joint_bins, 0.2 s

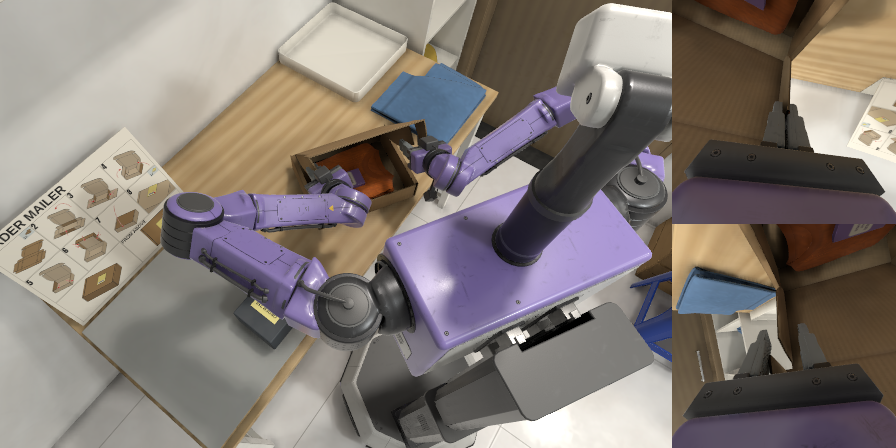R joints 86 40 59 129 -141 -103 149, 485 -115 960, 86 -4 -51, 7 100 5, 40. L joints 94 42 52 129 -142 -99 158, 500 150 964, 87 8 -48, -17 98 -13, 7. Torso joints 821. Base. Camera -90 322 1867, 43 -16 -89, -38 -92 -1

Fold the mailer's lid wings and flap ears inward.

134 152 125 141 135 138 124 107 128 128 128 128 128 128 128 15 128 128 128 128
